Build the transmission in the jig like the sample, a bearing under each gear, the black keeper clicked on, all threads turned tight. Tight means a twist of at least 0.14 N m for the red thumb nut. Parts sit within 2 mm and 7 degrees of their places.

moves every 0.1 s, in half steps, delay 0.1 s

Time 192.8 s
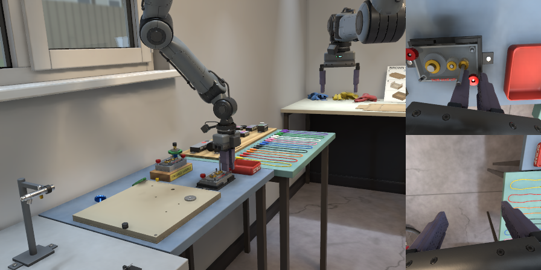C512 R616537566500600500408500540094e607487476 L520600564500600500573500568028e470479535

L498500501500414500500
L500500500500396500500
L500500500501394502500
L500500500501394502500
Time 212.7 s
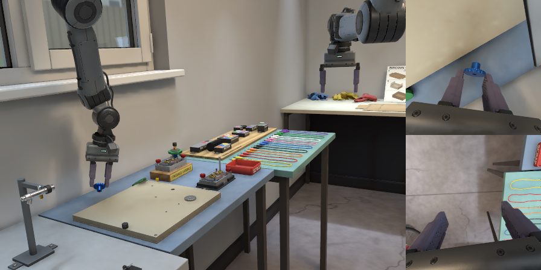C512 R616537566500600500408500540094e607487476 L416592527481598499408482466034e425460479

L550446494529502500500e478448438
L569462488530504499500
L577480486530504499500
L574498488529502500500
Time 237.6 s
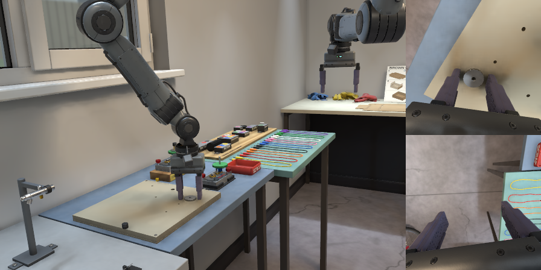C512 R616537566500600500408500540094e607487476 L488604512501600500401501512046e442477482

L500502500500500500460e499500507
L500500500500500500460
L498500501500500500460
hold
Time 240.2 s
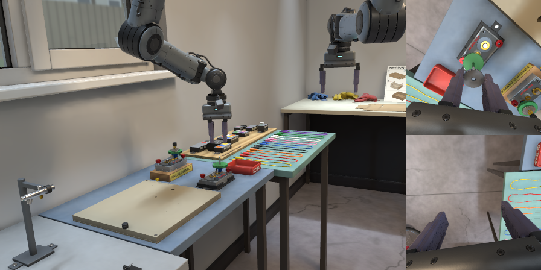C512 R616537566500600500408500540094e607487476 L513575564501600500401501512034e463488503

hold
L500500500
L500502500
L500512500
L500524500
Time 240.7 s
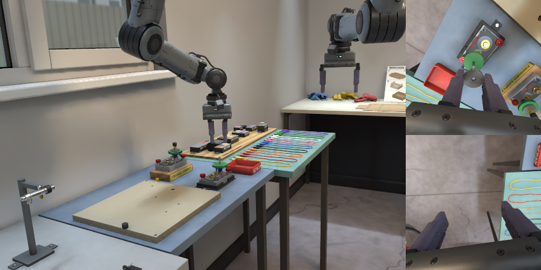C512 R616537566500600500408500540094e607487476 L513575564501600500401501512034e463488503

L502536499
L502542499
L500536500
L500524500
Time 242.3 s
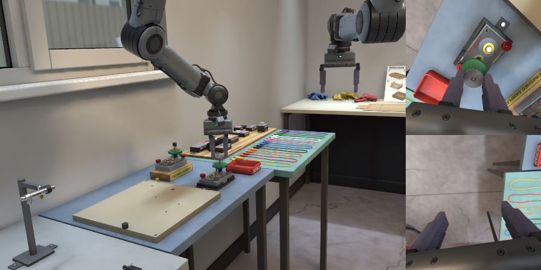C512 R616537566500600500408500540094e607487476 L513588564501600500401501512034e464487508

L501524502
L500516500
L500510500
L500506500500500500510
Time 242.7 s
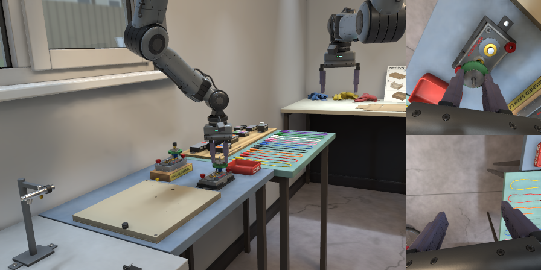C512 R616537566500600500408500540094e607487476 L512593564500600500401500512034e466488510

L500502500500500500507
hold
hold
hold
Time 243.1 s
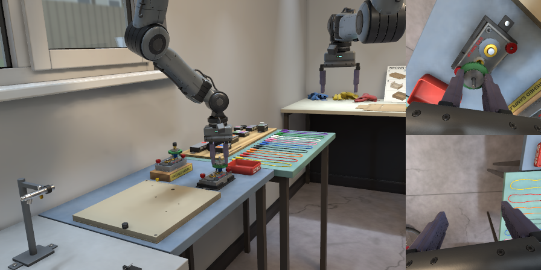C512 R616537566500600500408500540094e607487476 L513594564501600500401501512034e466488510

hold
L500498500
L500482500
L498462501
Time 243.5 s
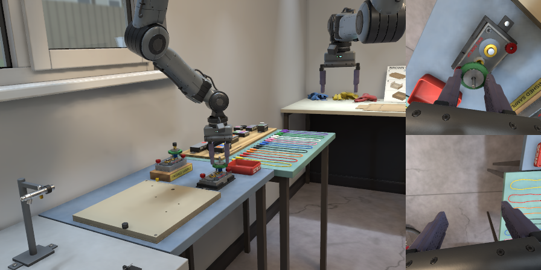C512 R616537566500600500408500540094e607487476 L513592564501600500401501512041e465488509

L487450501500504500500
L472448502500508500481e468490488
L449460504500512500500e460486494
L429480504498514501500e455482499
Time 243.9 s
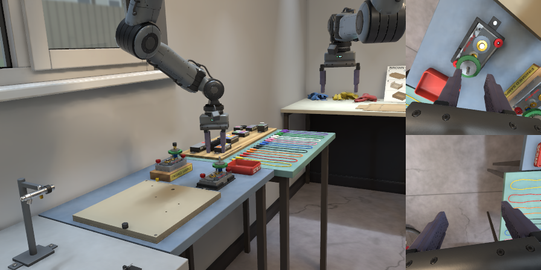C512 R616537566500600500408500540094e607487476 L506582564501600501401501517041e458485506

L414498505498516501500
L406510506500518500500
L400516507500520500500
L400518507500520500500
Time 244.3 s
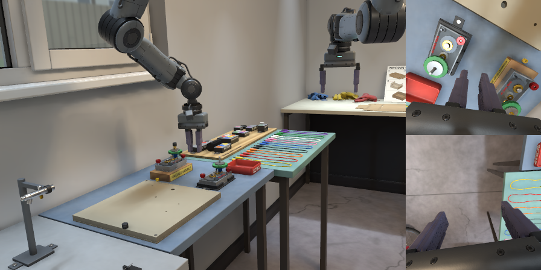C512 R616537566500600500408500540094e607487476 L486583565500600500405500531022e447480507

L400518507500520500500
L401522506500520500500
L409530507500518500500
L421538506500516500500
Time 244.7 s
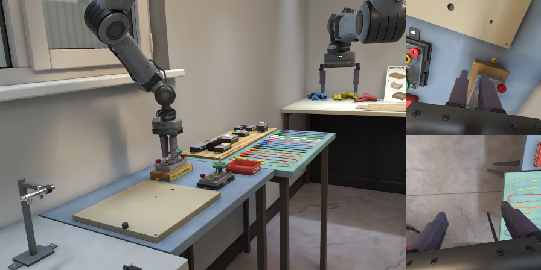C512 R616537566500600500408500540094e607487476 L464588567501600500411501545022e440474510

L442548503500514500500
L463556502501512502500
L485552500
L498538501500502500500
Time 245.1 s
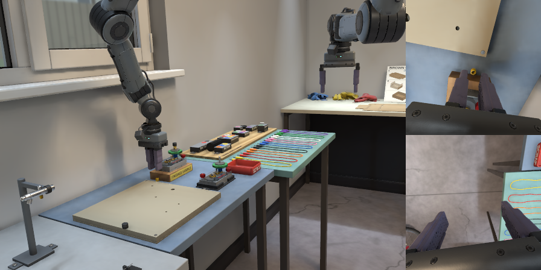C512 R616537566500600500408500540094e607487476 L455600567500600500415500552022e444476515

L500520500
hold
hold
hold
L500516500
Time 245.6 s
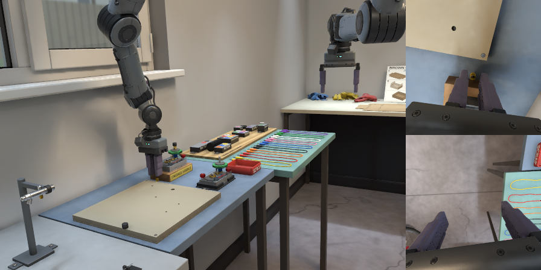C512 R616537566500600500408500540094e607487476 L455602567500600500415500552022e447477516

L500530500
L504526498
L500516500
L498510501
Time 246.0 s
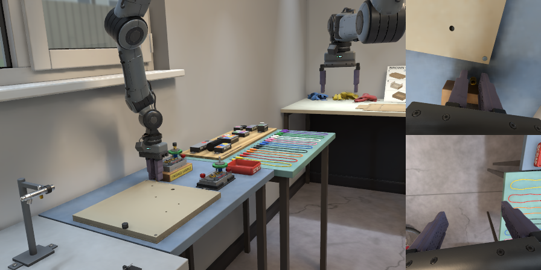C512 R616537566500600500408500540094e607487476 L455607567500600500415501552022e452479520

L500506500
hold
hold
L501500502500500500478
hold
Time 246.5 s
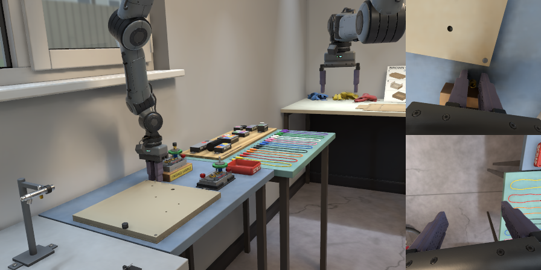C512 R616537566500600500408500540094e607487476 L455608567500600500415500552022e453479520

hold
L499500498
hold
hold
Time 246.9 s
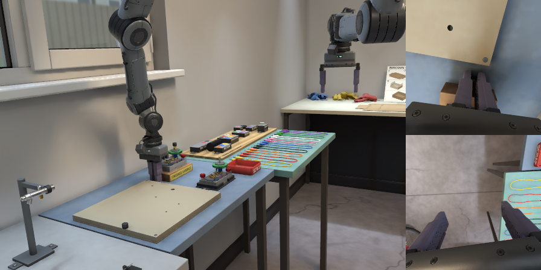C512 R616537566500600500408500540094e607487476 L455608567500600500415501552011e453479520

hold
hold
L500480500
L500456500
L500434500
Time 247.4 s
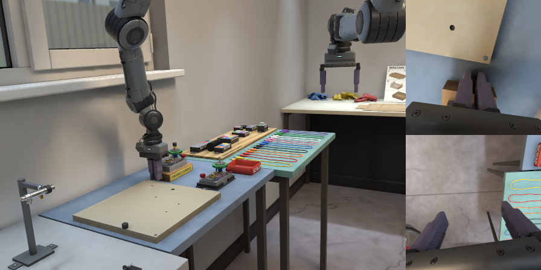C512 R616537566500600500408500540094e607487476 L455604567500600500415500552011e448477517

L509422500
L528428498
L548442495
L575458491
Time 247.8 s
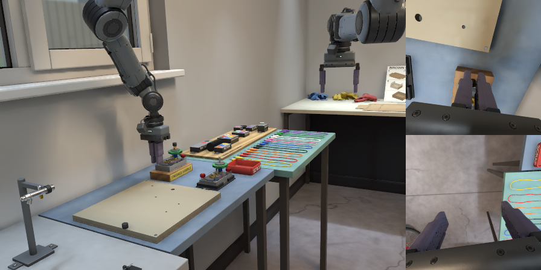C512 R616537566500600500408500540094e607487476 L461588567500600500415500552011e438472511

L592470490
L602480488
L606484490
L608486489
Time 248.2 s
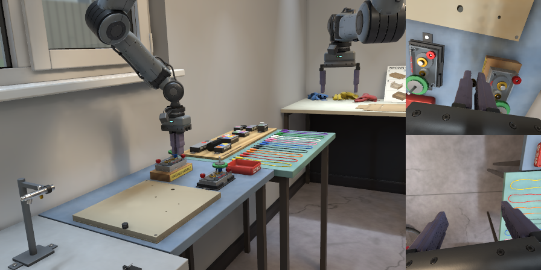C512 R616537566500600500408500540094e607487476 L483583564500600500415500552011e443477509

L608488489
L603490489
L593492492
L570498494
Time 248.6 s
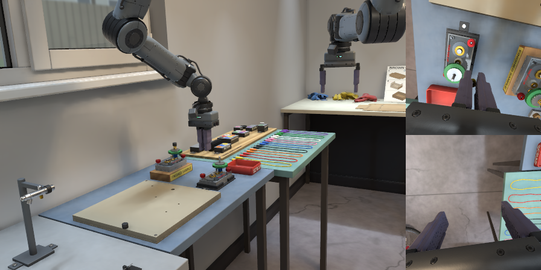C512 R616537566500600500408500540094e607487476 L505580562500600500415500552011e454483510

L544506495
L521506497
hold
hold
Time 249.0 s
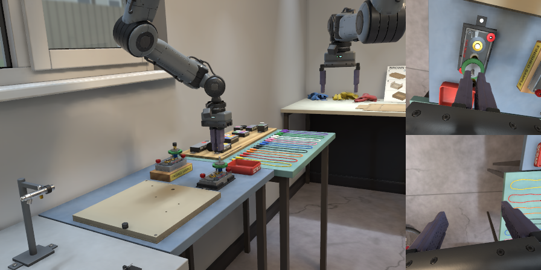C512 R616537566500600500408500540094e607487476 L512581562500600500415500552011e458485510

hold
L499512498
L500522500
L500520500502500499500
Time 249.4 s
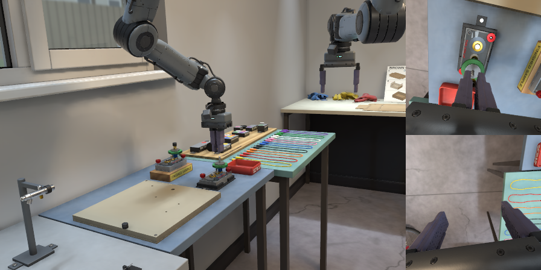C512 R616537566500600500408500540094e607487476 L511583562500600499415501552011e459485511

L500514500
L497510499
L500506500
L500506500
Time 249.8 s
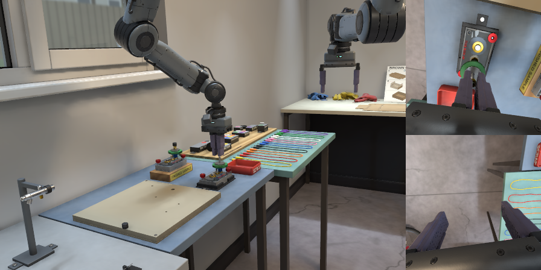C512 R616537566500600500408500540094e607487476 L511586562501600500415500552011e459485511

L500508500
L500506500
L500504500
hold
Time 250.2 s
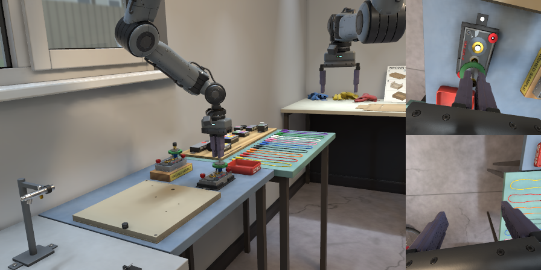C512 R616537566500600500408500540094e607487476 L511587562501600500415500552011e459485512

hold
hold
L500512500
L500522500
L502520499
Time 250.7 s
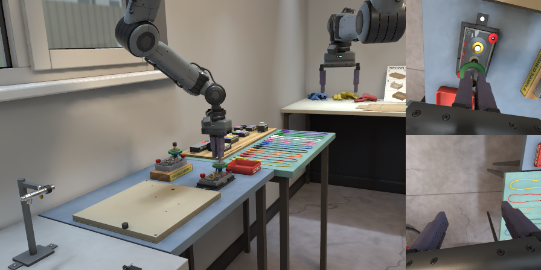C512 R616537566500600500408500540094e607487476 L511589562501600500415500552011e460485512

L500512500
L500508500
L500504500500500500510
L500502500500500500506
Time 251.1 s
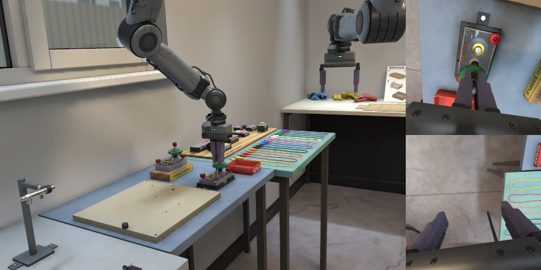C512 R616537566500600500408500540094e607487476 L511592562501600500415500552011e461485513

hold
hold
hold
hold
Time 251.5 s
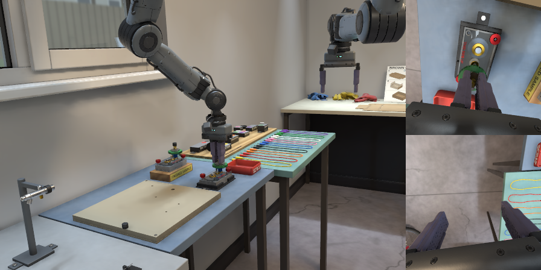C512 R616537566500600500408500540094e607487476 L511592562501600500415500552017e461485513

L500498500
L498488496
L494478492
L480480472
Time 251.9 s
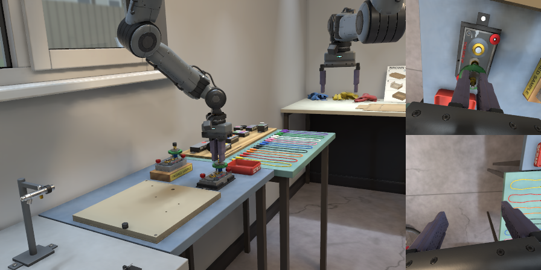C512 R616537566500600500408500540094e607487476 L511589561501600500415500552017e459485511

L465488453500498500509
L450498431498494501500
L445502420500490500500e439474454
L441504417500488500500
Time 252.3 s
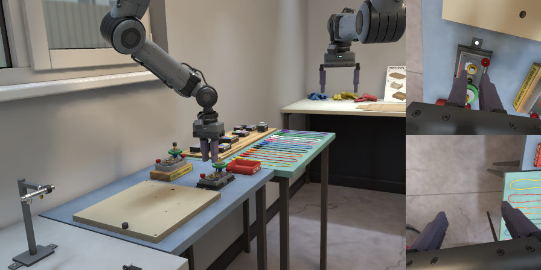C512 R616537566500600500408500540094e607487476 L501588547500600500413500549026e447481502

L440506418500488500500
L442506419500488500500
L441506417500488500500
L441506417500486500500
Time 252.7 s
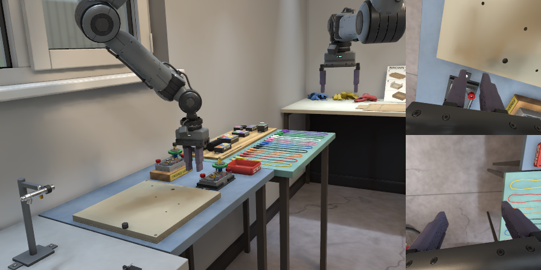C512 R616537566500600500408500540094e607487476 L488589528500600500408500540026e436473491

L441506417500486500500
L441506417500488500500
L441506417500488500500
L441506417500486500500
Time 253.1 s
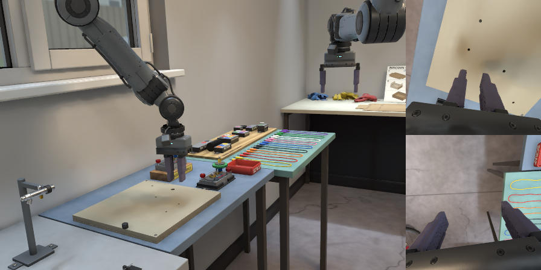C512 R616537566500600500408500540094e607487476 L475590509500600500405500530026e428464482

L441506417500486500500e477464469
L441506417500488500500e480466472
L441506417500488500500e485470467
L441506417500486500500e490474465
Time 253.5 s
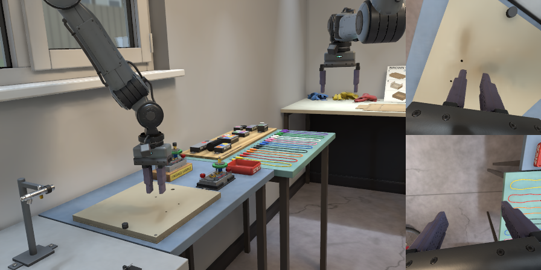C512 R616537566500600500408500540094e607487476 L462592491501600500402501521026e423456475

L442508419501488502500e496478467
L447514423501490502500
L452520430500492500500
L466524452
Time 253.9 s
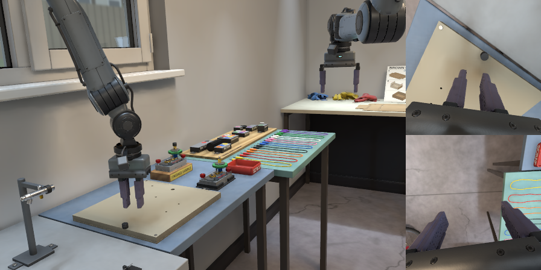C512 R616537566500600500408500540094e607487476 L450595473500600500401500513026e424453468

L482524475500498500500
L495516494
hold
hold
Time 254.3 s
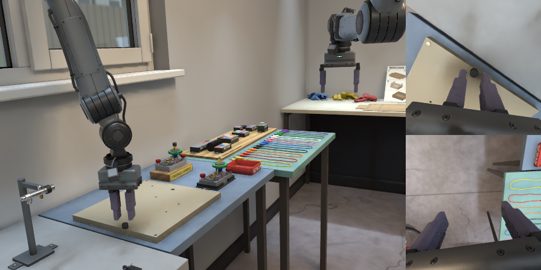C512 R616537566500600500408500540094e607487476 L448598470500600500401500512026e426455466

hold
L500514500
L500528500
L502526499
L499516498
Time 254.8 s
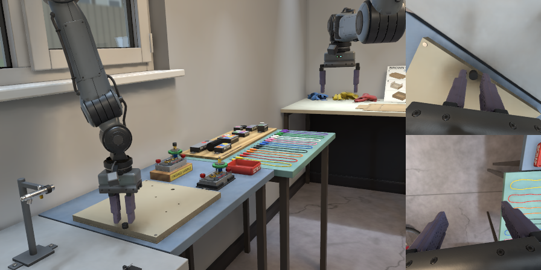C512 R616537566500600500408500540094e607487476 L448602470500600500401500512026e429459466

L497510499
L500506500
hold
hold
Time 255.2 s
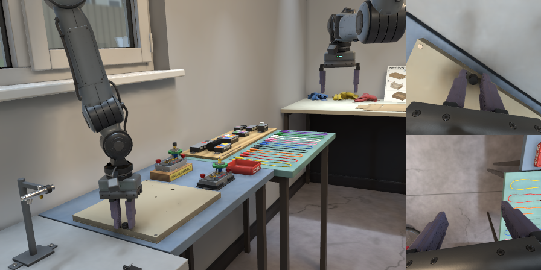C512 R616537566500600500408500540094e607487476 L448604470500600500401500512026e430460466

L500500500500500500474
hold
hold
hold
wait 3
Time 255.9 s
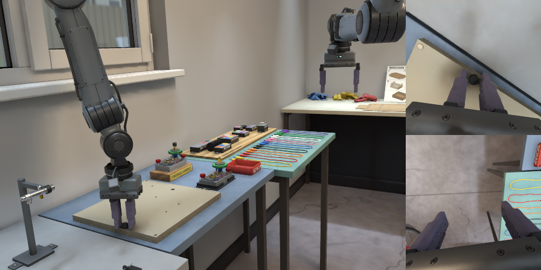C512 R616537566500600500408500540094e607487476 L448604470500600500401500512015e430460466

hold
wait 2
L506488508
L514476520
L528472542
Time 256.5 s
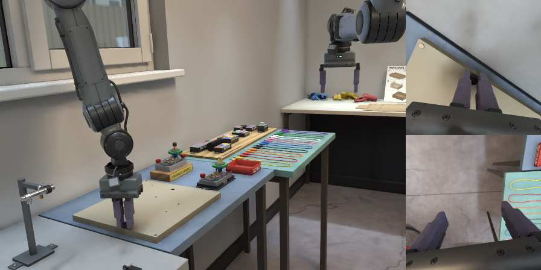C512 R616537566500600500408500540094e607487476 L449602471500600500401500512014e428459466

L541474560
L553478575
L555480580
L558480581e500514533
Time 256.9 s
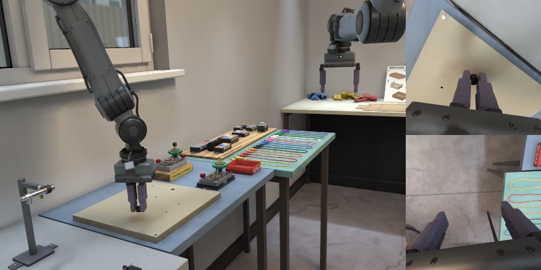C512 R616537566500600500408500540094e607487476 L458597485500600500401500512014e426459471

L558482581
L557482579
L557482579
L558480581
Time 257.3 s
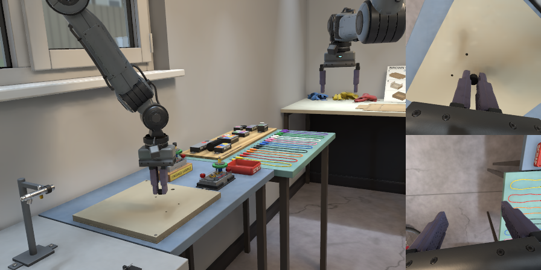C512 R616537566500600500408500540094e607487476 L471592503500600500401500512014e428463478

L558480581
L557482579
L557482579
L555482580e535536537
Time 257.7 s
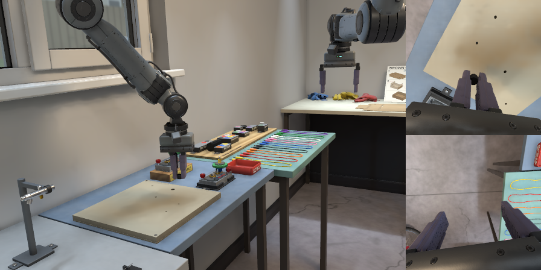C512 R616537566500600500408500540094e607487476 L483588522500600500401500512014e435471483

L556482582
L556480582
L559480579
L557482579
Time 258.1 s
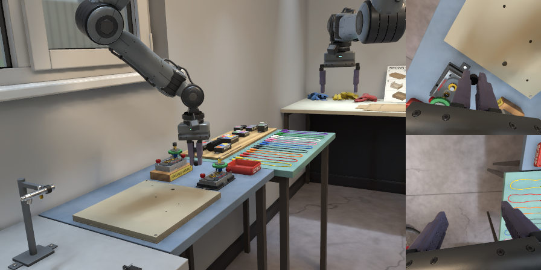C512 R616537566500600500408500540094e607487476 L496584540500600500401500512014e445480492

L555482580
L553484577
L550488569
L537496551
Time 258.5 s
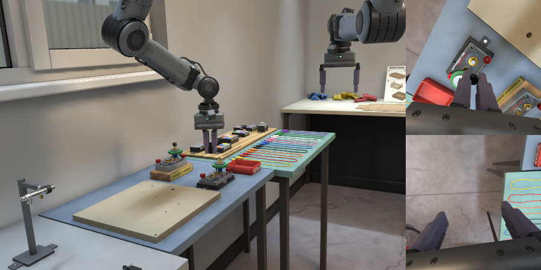C512 R616537566500600500408500540094e607487476 L508580557500600500401500512014e459486502

L522502534
L509504515
hold
hold
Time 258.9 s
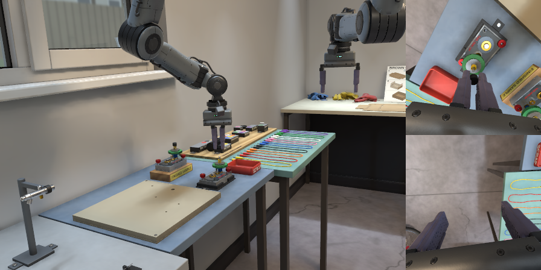C512 R616537566500600500408500540094e607487476 L513580564500600500401500512014e463487506

hold
L500514500
L500526500
L500524500
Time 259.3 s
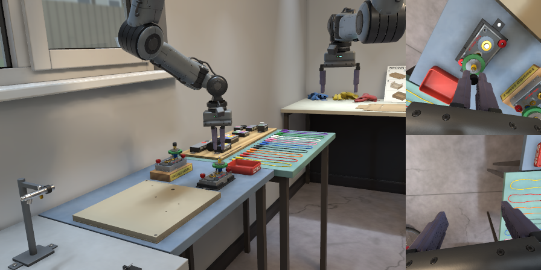C512 R616537566500600500408500540094e607487476 L513582564500600500401500512014e463487507

L500516500
L500512500
L500508500
L500506500
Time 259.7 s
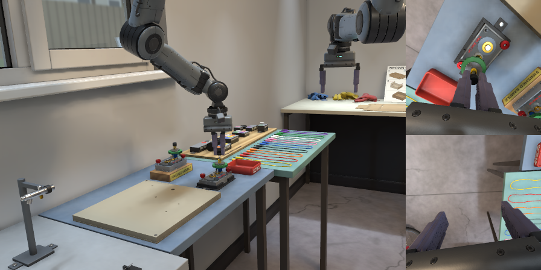C512 R616537566500600500408500540094e607487476 L513586564500600500401500512014e463487508

L500506500
L500506500
L500504500
L500502500
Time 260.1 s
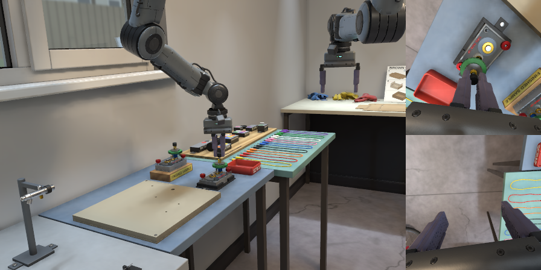C512 R616537566500600500408500540094e607487476 L512587564500600500401500512014e463487508

hold
hold
L500502500
L502504499
L502504499
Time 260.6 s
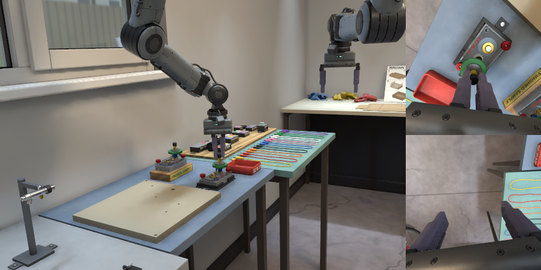C512 R616537566500600500408500540094e607487476 L513588564500600500401500512014e464487508

L500504500500500500510
L499502498500500500506
hold
hold
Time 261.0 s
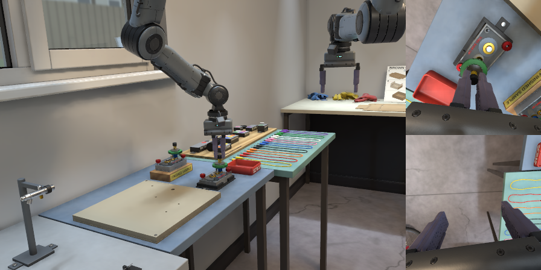C512 R616537566500600500408500540094e607487476 L513588563500600500401500512017e464487508

hold
hold
hold
L500492500
L498484501
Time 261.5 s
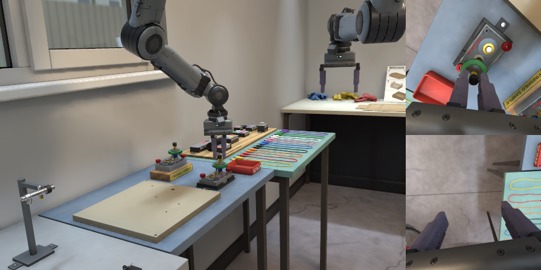C512 R616537566500600500408500540094e607487476 L513588563500600500401500512020e463487508

L498486501
L501490502500500500480
hold
L502500499
